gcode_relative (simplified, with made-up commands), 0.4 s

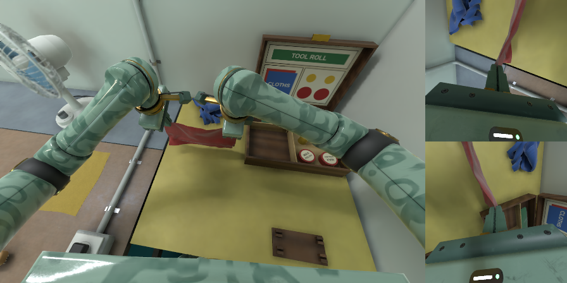R 484 -39 941, 37 -4 -93, 92 -9 37, 2. L 499 163 939, 36 -3 -93, -93 9 -36, 2. Base. Head 3 54. Camera 152 4 1329, 58 3 -81, 5 -100 0

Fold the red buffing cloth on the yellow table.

T1 G91 G1 X0.0 Y0.0 Z0.0 A0.0 B0.0 C0.0 S0.1
T2 G91 G1 X0.0 Y0.0 Z0.0 A0.0 B0.0 C0.0 S0.0
